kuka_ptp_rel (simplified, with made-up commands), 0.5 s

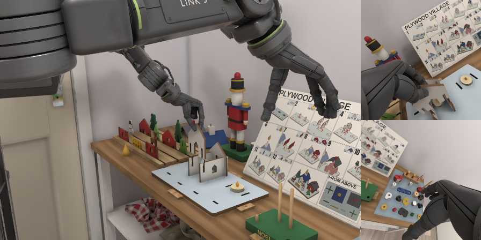R joints 66 84 -60 111 72 -63 29, 501 -401 1117, 0 0 -100, 100 0 0, 81, tips 13 -10 103, 18 89 104, 3 90 105, -11 90 102, -24 88 86. L joints 72 51 -106 124 16 -70 117, 475 147 938, 15 -22 -96, -95 -32 -7, 1, tips 12 -32 104, 19 -46 105, 4 -45 106, -9 -36 47, -18 -35 43. Torso joints 816. Base. Camera 203 -954 1280, 19 94 -27, 98 -21 -4

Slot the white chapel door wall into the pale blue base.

R: PTP_REL {A1 -0.01, A2 0.00, A3 -0.01, A4 -0.06, A5 0.03, A6 0.04, A7 -0.05}
L: PTP_REL {A1 -0.23, A2 -0.27, A3 0.06, A4 -0.13, A5 -0.16, A6 -0.16, A7 0.10}
L: GRIP(0.0)
L: SET_thumb({thumb_x -1.1, thumb_y -0.1, thumb_z 0.3})
